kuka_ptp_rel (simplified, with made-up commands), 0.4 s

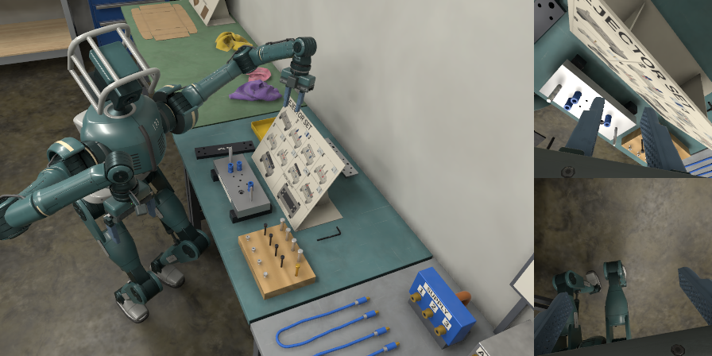R joints 123 55 -89 106 -63 111 -124, 384 -251 247, 0 0 -100, 0 -100 0, 110. L joints 144 62 -117 72 120 -115 108, 415 429 305, 1 -22 -98, 100 6 0, 38. Torso joints 279. Base. Camera 1093 -653 1140, -42 60 -68, 79 61 5

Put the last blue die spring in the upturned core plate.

R: PTP_REL {A1 0.01, A2 -0.05, A3 0.00, A4 -0.07, A5 0.01, A6 0.03, A7 -0.02}
L: PTP_REL {A1 3.12, A2 0.35, A3 -10.13, A4 -19.15, A5 -0.68, A6 0.12, A7 -7.17}
